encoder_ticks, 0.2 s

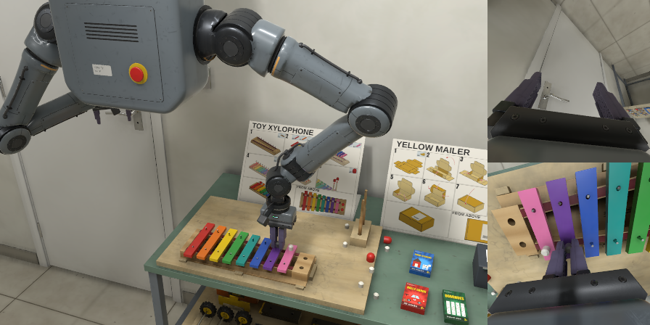R joints 13 67 -83 114 -27 -45 107, 140 -309 76, 0 0 -100, 0 100 0, 13. L joints -26 30 -6 138 32 -90 26, 347 365 312, 39 27 -88, -57 82 0, 94. Torso joints 655. Base. Camera -972 -651 944, 83 33 -46, 36 -93 -3
2193,2813,1099,3349,1742,1540,3264,13,1750,2390,1983,3615,2413,1026,2338,94,655,0,0,2048

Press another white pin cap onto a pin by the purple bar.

2194,2817,1101,3356,1736,1540,3269,0,1750,2390,1983,3615,2413,1026,2338,94,655,0,0,2048
